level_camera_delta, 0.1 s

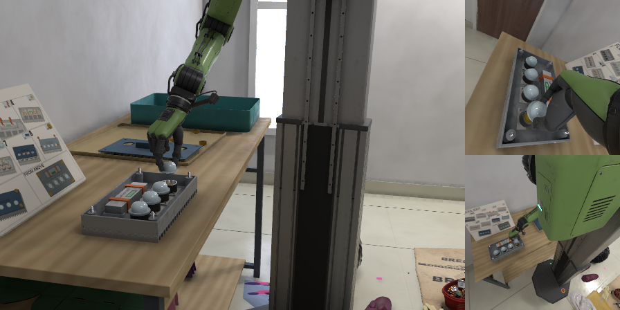R -156 370 1160, 0 100 0, -58 0 -81, 19, tips 14 23 124, 15 68 125, 7 44 63, -10 42 56. Base. Camera 461, 0 28 96, 100 -2 0

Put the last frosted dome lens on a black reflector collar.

R499518500500500500485t501510498i501491498m500500500r500499501 B500500500
